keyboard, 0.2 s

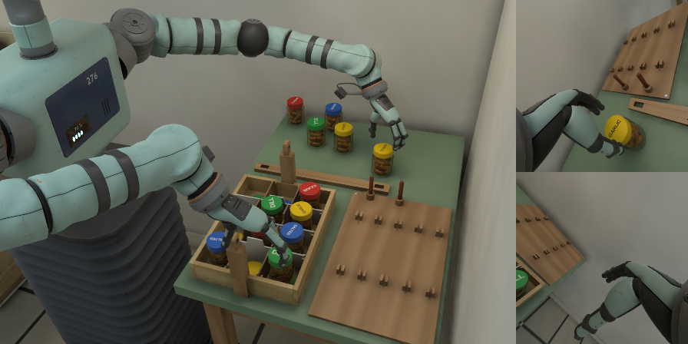R -58 555 505, -1 100 0, 93 1 -37, 81, tips 13 -10 103, 18 89 104, 3 90 105. L 257 698 977, -1 100 -1, -63 0 78, 62, tips 12 -2 105, 18 -76 105, 3 -77 106. Base. Camera 1624, -6 62 78, 100 9 0

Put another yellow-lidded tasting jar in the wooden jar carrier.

L> f5
